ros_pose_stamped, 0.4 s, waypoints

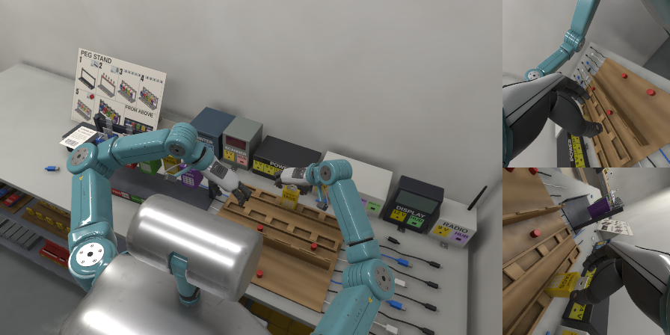R 637 0 124, 38 10 -92, -11 99 6, 56, tips 15 11 124, 21 82 126, 4 82 125. L 451 115 201, 28 -3 -96, -5 100 -5, 56, tips 15 -11 124, 21 -82 125, 4 -82 126. Base. Camera -107 -213 948, 64 31 -70, 47 -88 5
right_pose: {position: {x: 0.6370, y: 0.0000, z: 0.1245}, orientation: {x: -0.046, y: 0.978, z: 0.042, w: 0.197}}
right_gripper: {position: 0.0562}
right_thumb: {thumb_x: 0.0152, thumb_y: 0.0109, thumb_z: 0.1240}
right_index: {index_x: 0.0209, index_y: 0.0821, index_z: 0.1256}
right_middle: {middle_x: 0.0038, middle_y: 0.0821, middle_z: 0.1251}
left_pose: {position: {x: 0.4509, y: 0.1153, z: 0.2013}, orientation: {x: -0.030, y: 0.990, z: -0.022, w: 0.139}}
left_gripper: {position: 0.0557}
left_thumb: {thumb_x: 0.0151, thumb_y: -0.0113, thumb_z: 0.1242}
left_index: {index_x: 0.0214, index_y: -0.0820, index_z: 0.1253}
left_middle: {middle_x: 0.0039, middle_y: -0.0819, middle_z: 0.1256}
base: {forward: 0.0000, left: 0.0000, turn_left: 0.000}

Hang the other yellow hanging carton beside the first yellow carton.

right_pose: {position: {x: 0.6519, y: 0.0040, z: 0.0869}, orientation: {x: -0.046, y: 0.978, z: 0.042, w: 0.197}}
right_gripper: {position: 0.0568}
right_index: {index_x: 0.0209, index_y: 0.0815, index_z: 0.1256}
right_middle: {middle_x: 0.0039, middle_y: 0.0816, middle_z: 0.1251}
left_pose: {position: {x: 0.4509, y: 0.1154, z: 0.2012}, orientation: {x: -0.030, y: 0.990, z: -0.022, w: 0.139}}
left_gripper: {position: 0.0560}
left_thumb: {thumb_x: 0.0152, thumb_y: -0.0110, thumb_z: 0.1242}
left_index: {index_x: 0.0214, index_y: -0.0822, index_z: 0.1253}
left_middle: {middle_x: 0.0039, middle_y: -0.0812, middle_z: 0.1256}
base: {forward: 0.0000, left: 0.0003, turn_left: 0.000}
